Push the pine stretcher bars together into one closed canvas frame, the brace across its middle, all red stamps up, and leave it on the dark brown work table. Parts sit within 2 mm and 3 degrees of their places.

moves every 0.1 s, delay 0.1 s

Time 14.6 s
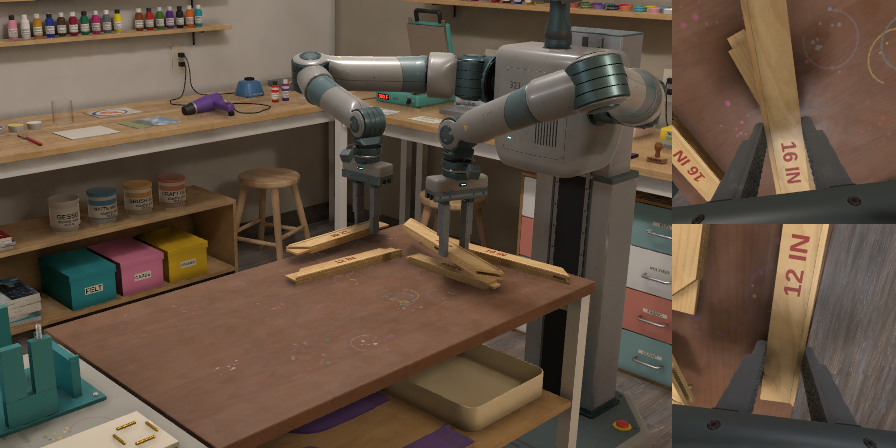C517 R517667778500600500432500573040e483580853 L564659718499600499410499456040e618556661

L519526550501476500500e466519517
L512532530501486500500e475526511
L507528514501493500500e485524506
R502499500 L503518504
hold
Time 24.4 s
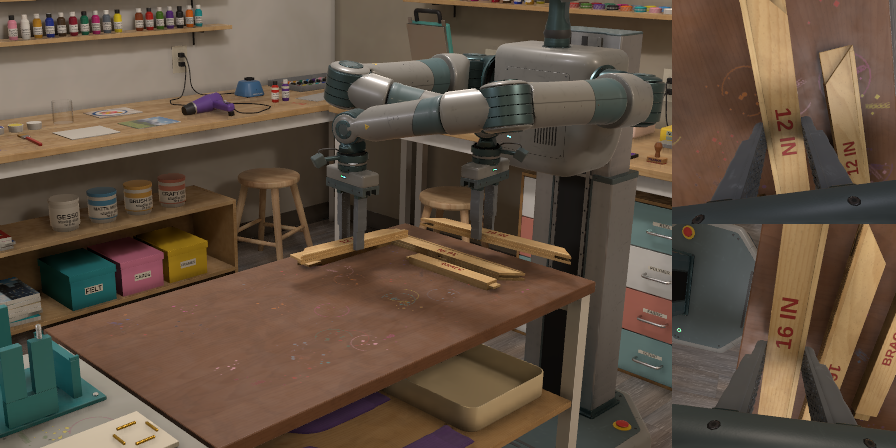C517 R583659746500600500432500427040e506575775 L509657724500600499439500579040e583572689

R450499503 L555480450501498500500e552481449
R433499504500502500500 L558481448500497499500
R423499505499502501500 L560484447
R420498505499503501500e468495567 L560486446500498499500e561492458
R419498500e476496560 L561490445500498499500e564494461
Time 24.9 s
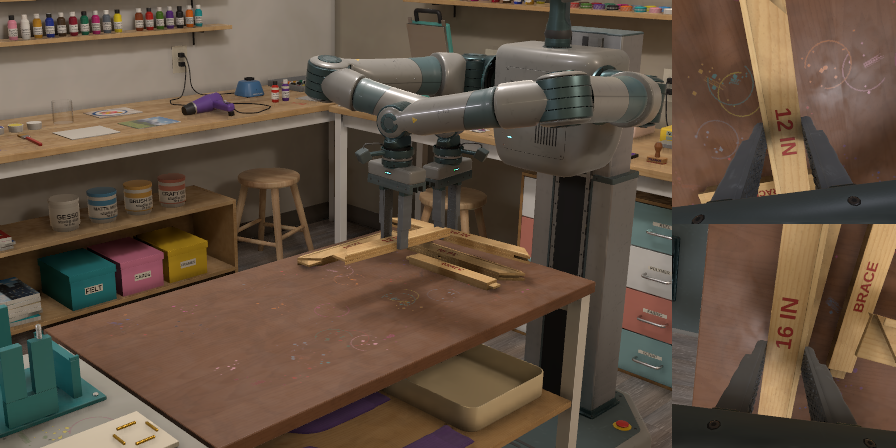C517 R559659747501600500431500428040e494574795 L532650702499600500437500577040e605565668

R421498492500502501500e483497549 L561493445500497499500e564495466
R424499480500502501500e490500531 L561496445e565500470
R428499469500503501500e496502512 L560500446500498499500e566503474
R435499455e502503491 L556512449500498499500e562511478
R443498444e508505473 L550527455500498500500e553517483
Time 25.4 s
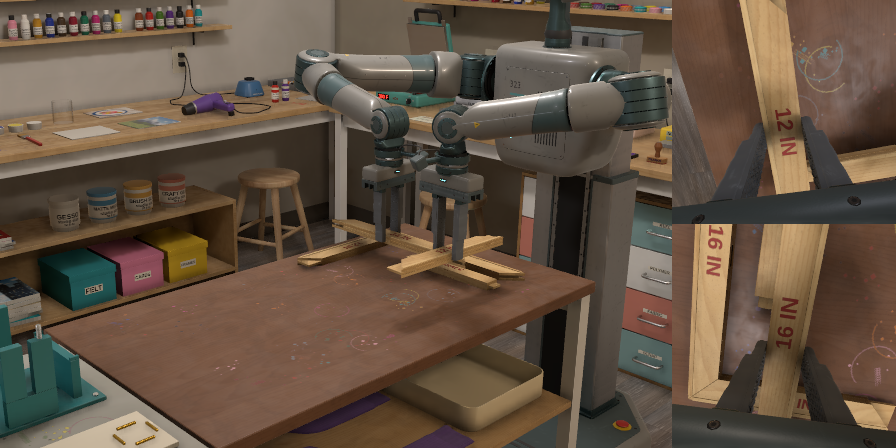C517 R525659740501600501428501431040e487573814 L557648678500600500434500575040e634563653

R453498435499501501500e514506457 L536544468e532527489
R461499429499502501500 L521554482e513529494
R466499426 L509548493
R470502427 L503536498
R475512436 L501519501
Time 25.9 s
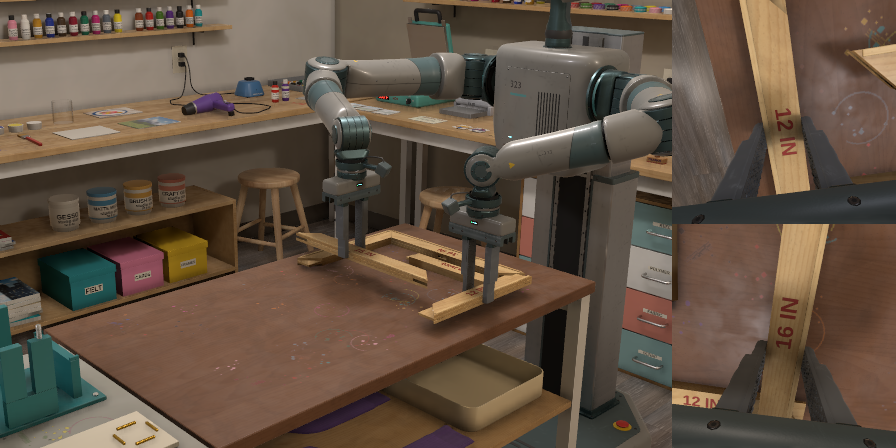C517 R506659712501600501426502432040e493576797 L569667667500600500433500574040e648572648

R482524449498501501500
R490530469
R496527486
R501517496499500501500
R502508500
